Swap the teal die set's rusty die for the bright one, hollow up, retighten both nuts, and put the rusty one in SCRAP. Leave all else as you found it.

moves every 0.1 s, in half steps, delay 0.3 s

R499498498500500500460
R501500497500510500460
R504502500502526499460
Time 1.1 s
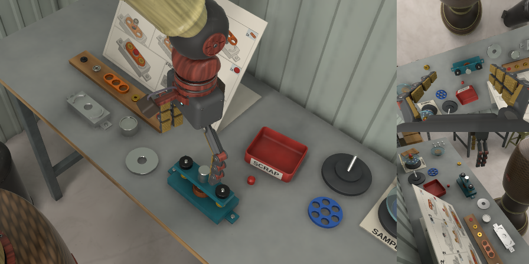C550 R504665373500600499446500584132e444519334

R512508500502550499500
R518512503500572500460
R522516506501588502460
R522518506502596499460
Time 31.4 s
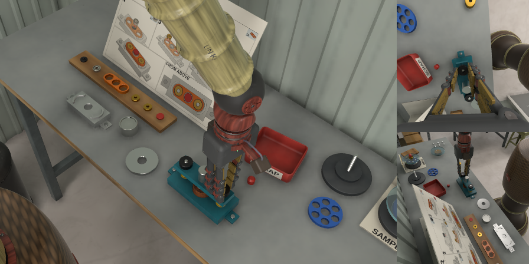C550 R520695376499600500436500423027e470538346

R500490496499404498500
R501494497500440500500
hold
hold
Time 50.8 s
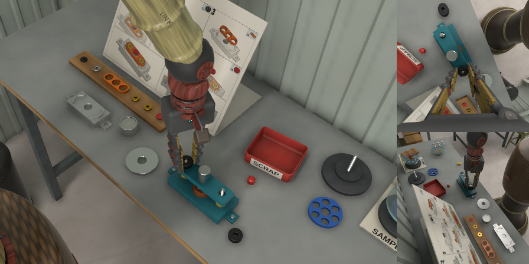C550 R501696393500600500423500436028e460537355

R497496499500384500500
R497496499500384500500
R497496499500390500510
R497496499500420500506
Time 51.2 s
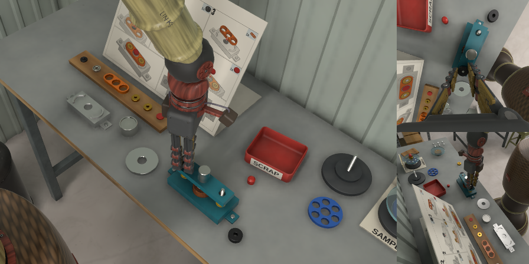C550 R501696393500600500489500401028e460537355

R499496498500456500500
R499496498500482500500
hold
hold
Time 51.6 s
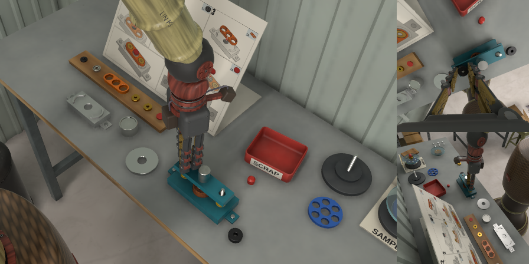C550 R501696393500600500547500411028e460537355

hold
hold
R498498497
hold
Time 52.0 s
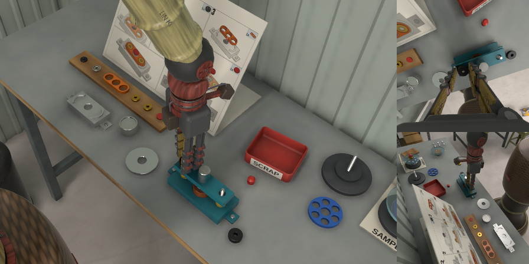C550 R501696393500600500548500412034e460537355

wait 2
R501496497502548499500
R501496497502598499500
R498496497501618502500
R498498497501620502500
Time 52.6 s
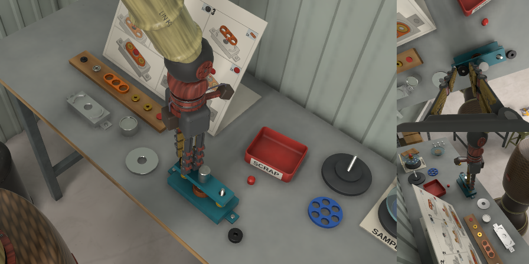C550 R501696393501600500525500403034e460537355

R501498497500620500500
R499498498500618500500
R499496498502618499500
R499496498502618499500
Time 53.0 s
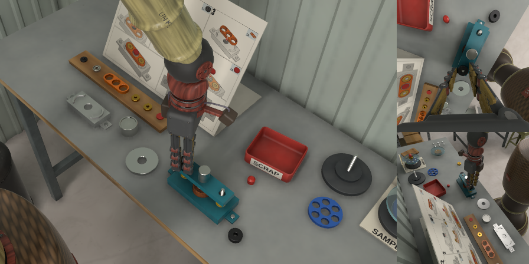C550 R501696393500600500449500414034e460537355

R499496498501620502500
R501498497501620502500
R501498497501618502500
R498496497501618502500
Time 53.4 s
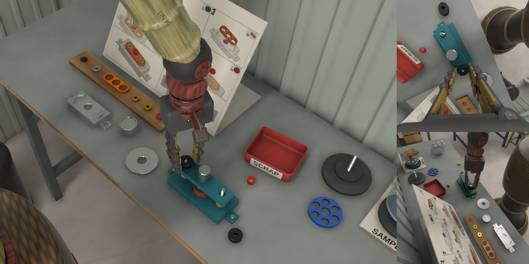C550 R501696393501600500401501486034e459537355

R498496497502620499500
R501496497502620499500
R499496498501618502500
R499496498501618502500
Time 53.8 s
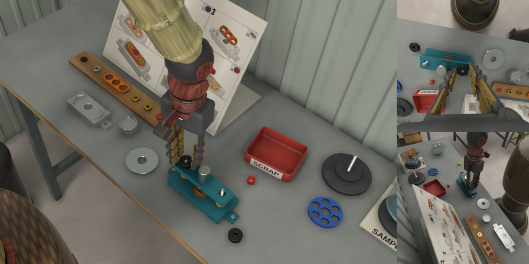C550 R501696393501600500427500569034e459537355

R501498497500620500500
R500498496500620500500
R498496497503618501500
R499496498503618501489
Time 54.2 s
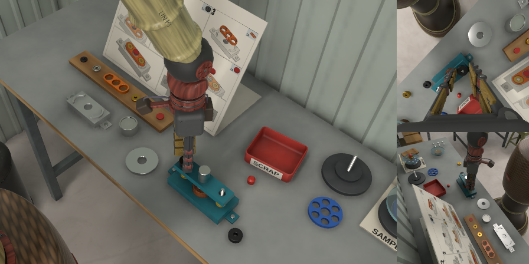C550 R501696393501600500520500598034e460537355

R499496498500618500500
R499498498500610500500
R499498498502562499500
R501498497502506499500
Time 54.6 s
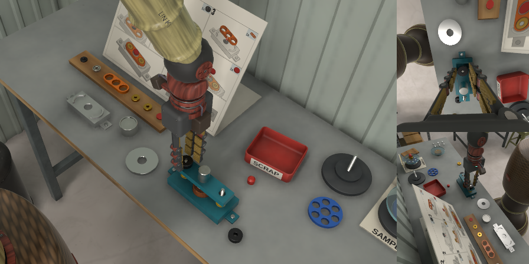C550 R501696393500600500583500556034e460537355

R501496497500448500500
R501496497500404500500
R501496497500386500493
R501496497499384498500
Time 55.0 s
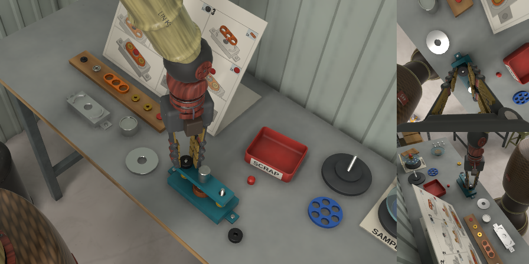C550 R501696393500600500589500547028e460537355

R501496497499384498504
R502496499500384500500
R502496499500384500500
R502496499499384498500
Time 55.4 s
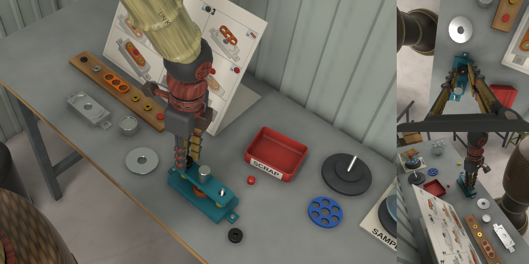C550 R501696393501600500522500597028e460537355

R502496499499384498500
R500496500499384498500
R500496500499384498500
R500496500499384498500
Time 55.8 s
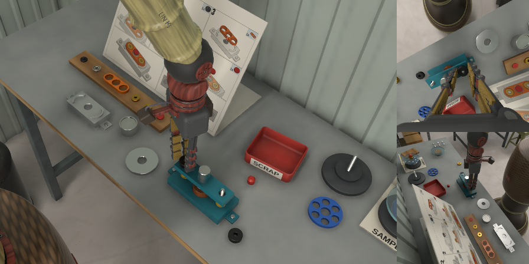C550 R501696393500600500440500580028e460537355

R500496500500384500500
R500496500502384499500
R498496501502386499500
R498496501499386498500
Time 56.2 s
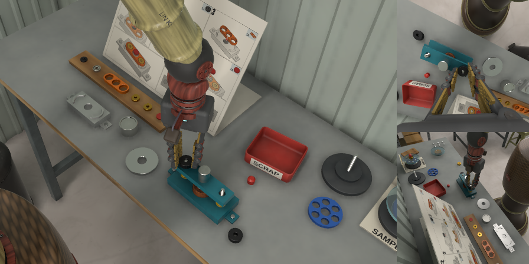C550 R501696393500600500400500506028e460537355

R498496501499384498500
R498496501502384499500
R497496499502384499500
R497496499500384500500
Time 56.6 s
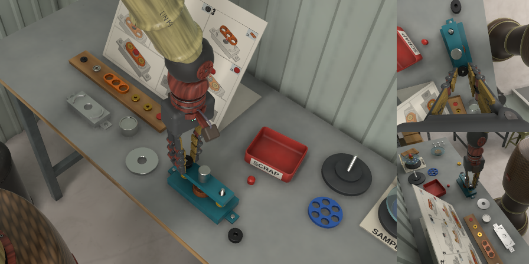C550 R501696393501600499439500421028e460537355

R497496499500384500500
R497496499500390500510
R497496499500422500506
R497496499500456500500
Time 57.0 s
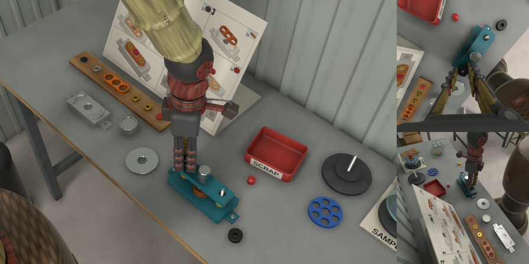C550 R501696393501600500521500402028e460537355

R497496499500480500500
hold
hold
hold
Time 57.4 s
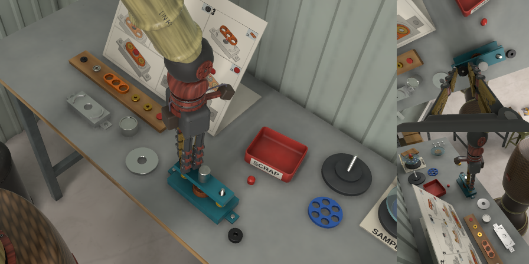C550 R501695393501600500549500413034e459537355

hold
hold
R500496496500550500500
R500496496500600500500
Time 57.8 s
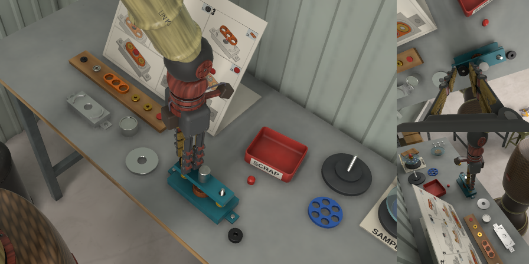C550 R501695393501600500549500413034e459537355

R499498498502616499500
R499498498503618501500
R499496498501618502500
R501496497501618502500
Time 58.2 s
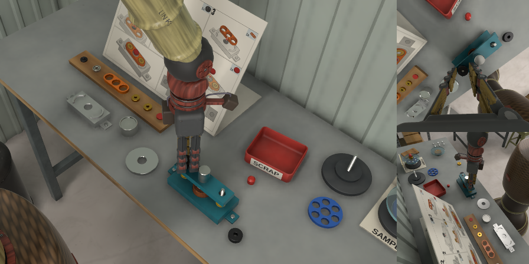C550 R501695393501600500493500400034e459537355

R499498498500618500500
R498498497500618500500
R499496498502618499500
R501496497502618499500
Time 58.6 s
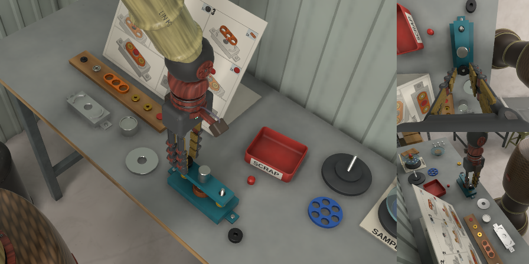C550 R501696393500600500412500453034e460537355

R500496496501618502500
R500498496501618502500
R499498498501618502500
R499496498501618502500
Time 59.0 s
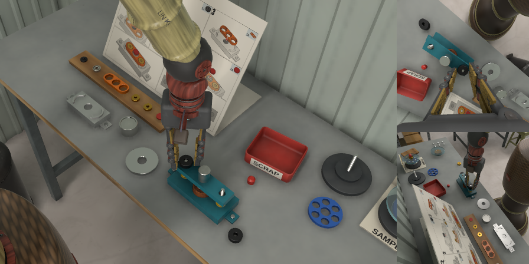C550 R501695393501600500404501528034e459537355

R499496498502618499500
R499496498502618499500
R498496497501618502500
R501496497501618502500
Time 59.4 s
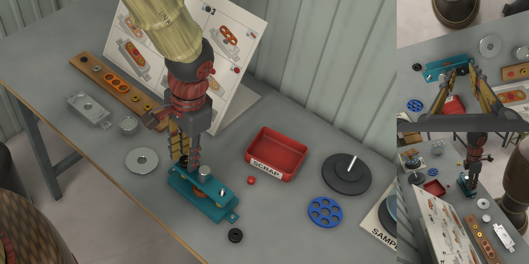C550 R501695393501600500462500592034e459537355

R501498497500618500500
R499498498500618500500
R499496498503616501500
R498496497503616501500
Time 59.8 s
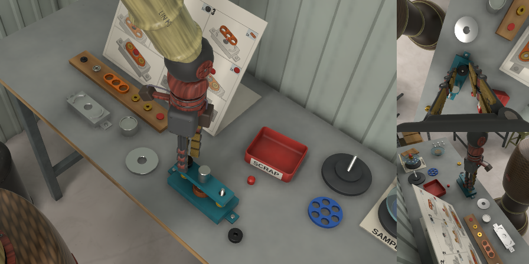C550 R501695393501600500557500582034e459537355

R498496497500618500500
R499498498500618500486
R499498498502618499500
R501498497502610499500
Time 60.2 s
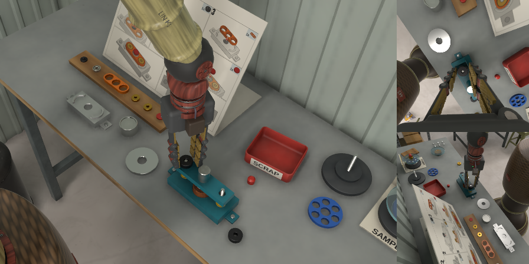C550 R501695393500600500600500508034e459537355

R501496497501568502500
R499496498501524502500
R498496497500504500500
hold
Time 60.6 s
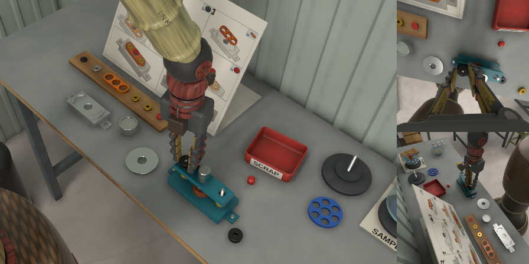C550 R501695393500600500585500448028e460537355

R498496497500500500490
hold
hold
R498496497500454500500
R498496497499408498500
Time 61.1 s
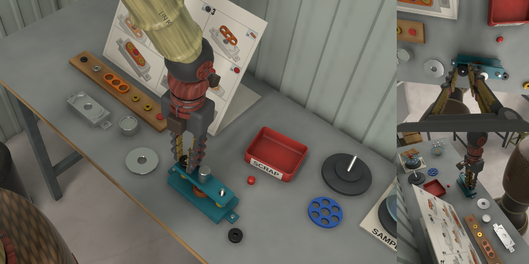C550 R501695393500600500584500446027e459537355

R498496497499390498500
R498496497499388498500
R501496497499390498500
R501496497499390498500
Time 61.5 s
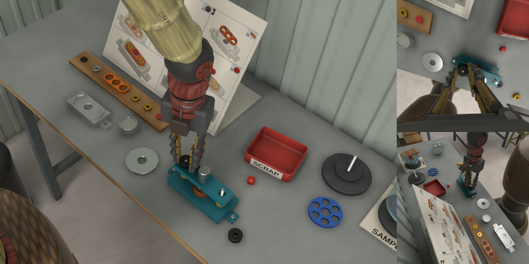C550 R501695393500600500599500487027e459537355

R501494497499388498500
R501494497499388498500
R501494497500390500500
R502494499500390500500
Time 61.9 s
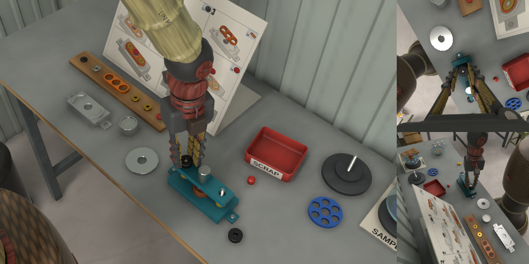C550 R501695393500600500576500565027e459537355

R502494499499390498500
R502494499501390497500
R502494499500390500500
R502494499500390500500
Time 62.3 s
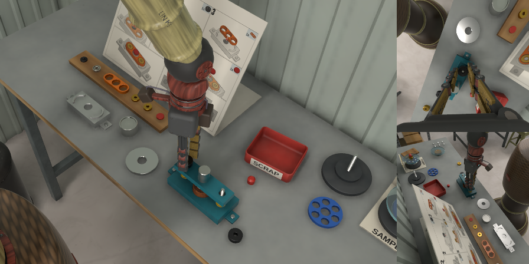C550 R501695393500600500502500600027e459537355

R500494500501388497500
R500494500501388497500
R500494500500390500500
R500494500499390498500
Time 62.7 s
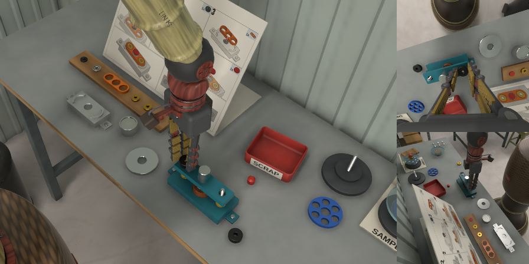C550 R501695393500600500421500561027e459537355

R498494501499390498500
R498494501500390500500
R498494501500388500500
R498494501502388499500
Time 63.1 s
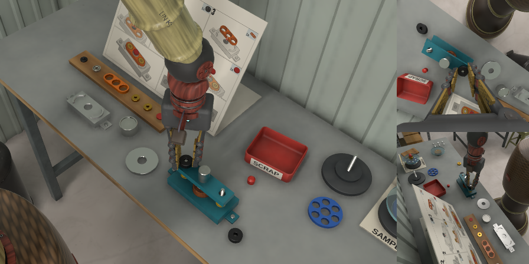C550 R501695393501600500402500483027e459537355

R498494501500390500500
R497492499500390500500
R497492499500392500500
R497490499500396500500
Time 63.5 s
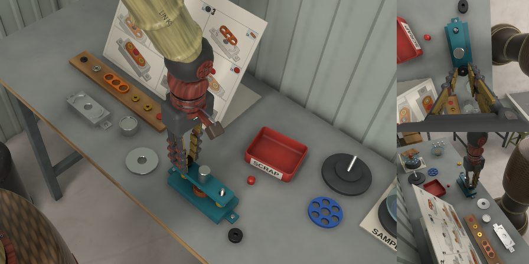C550 R501695393501600500439500421027e459537355

R497488499500396500500
R499490498500404500500
R499494498500440500500
hold
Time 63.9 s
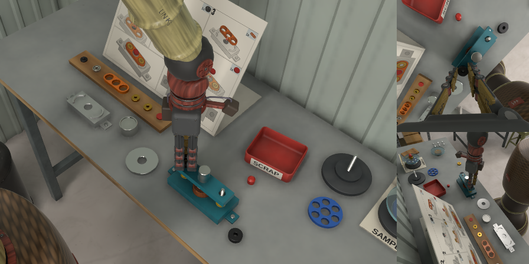C550 R501694393501600500514500401027e459536355

hold
hold
R499480498501502502500
R497466502501506502500
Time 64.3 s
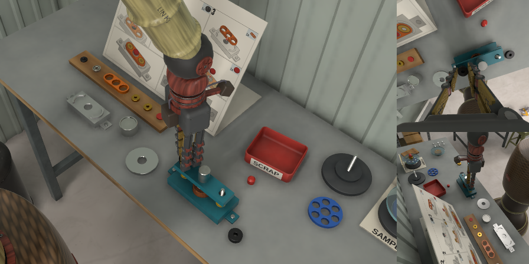C550 R501694393501600500549499413027e459536354

R488468523501516502500
R479484547501526502500
R475506572500536500500
R471526586500544500500
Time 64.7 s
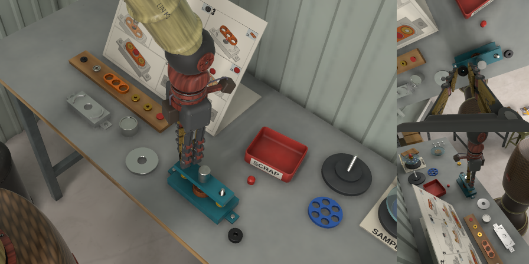C550 R501690394500600500545500411027e456534353

R472552579501548502500
R477572560503548501500
R484576532503542501500
R494566513504532500500
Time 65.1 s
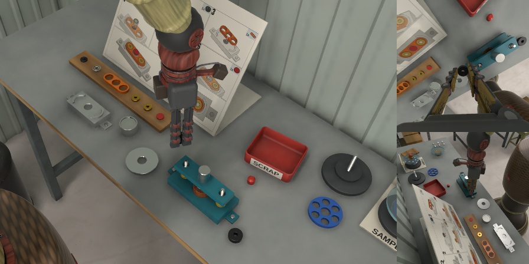C550 R494695413500600499514499401027e456540365

R497546502504518500500
R498526497502508499511
R500508496
hold
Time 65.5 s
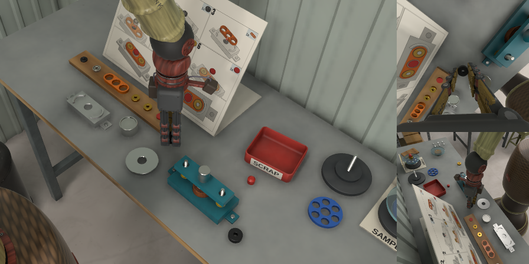C550 R492709418499600500490500400027e460550374

hold
hold
hold
hold
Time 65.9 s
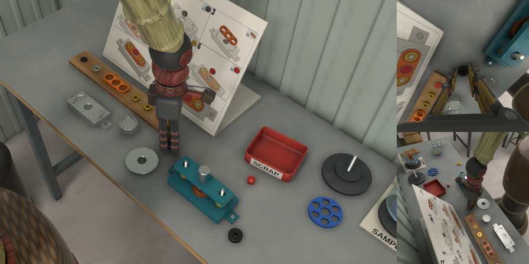C550 R492712418500600500488500401029e461551375

hold
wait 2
R499476498500504500500
R500450496500508500500
R506420487500518500500
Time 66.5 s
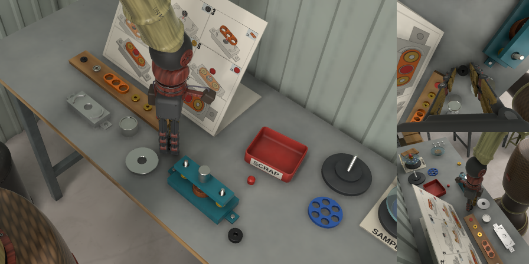C550 R492712418500600500488500401038e461551375

R512406472498528501500
R525406451500534500500
R536420431500538500500
R547442413498538501500
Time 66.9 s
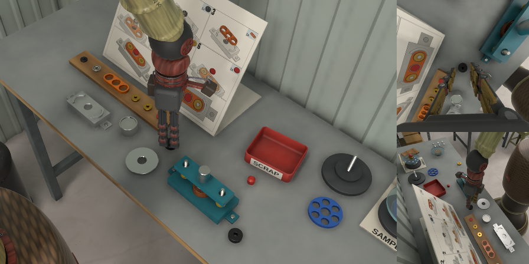C550 R493699416500600501478501402038e456541367

R552466403498538501500
R553490400498536501500
R548510408498534501500
R533536437497526499500
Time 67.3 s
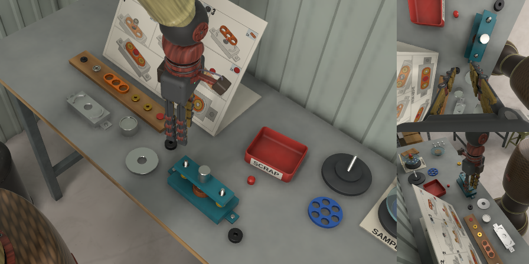C550 R503684398500600501449501414038e456532352

R515556466497518499500
R504552486
R500534496499502498476
R498514497
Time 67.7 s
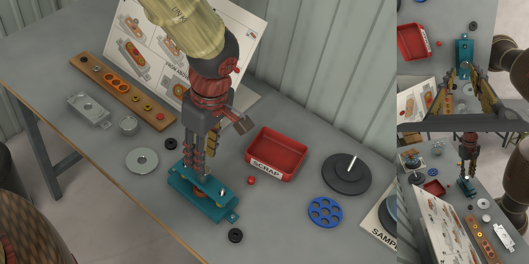C550 R511689385500600501434500424038e463535349

hold
hold
hold
hold
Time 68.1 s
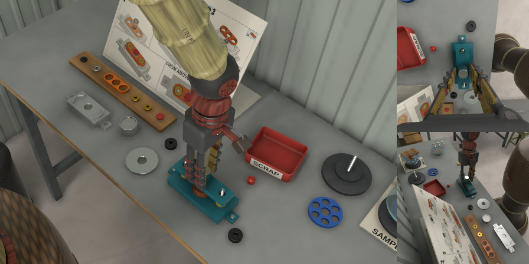C550 R511696384500600500433500426035e465538351

hold
R499498498
hold
hold
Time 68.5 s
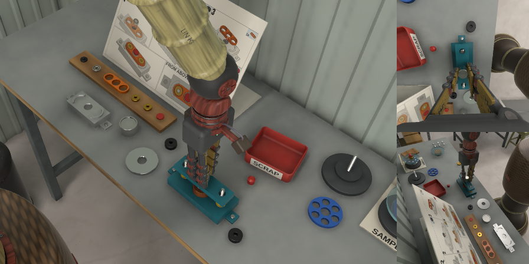C550 R511696384500600500433500426024e465538351

R499480498
R499462498
R499446498
R500440500
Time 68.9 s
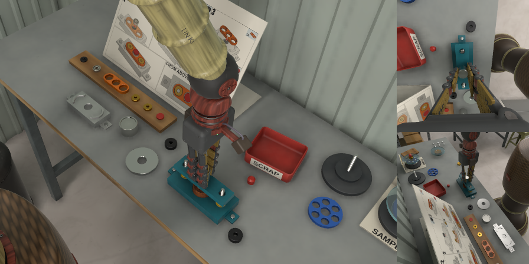C550 R511695384500600500433500426024e464538350

R506448518
R514468540
R523498568
R529522583
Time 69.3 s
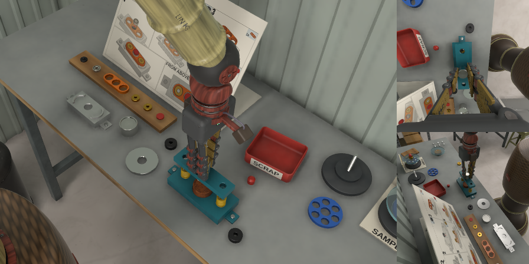C550 R511686385500600500433500426024e459532347

R525552576
R518572555
R507574528
R502560508
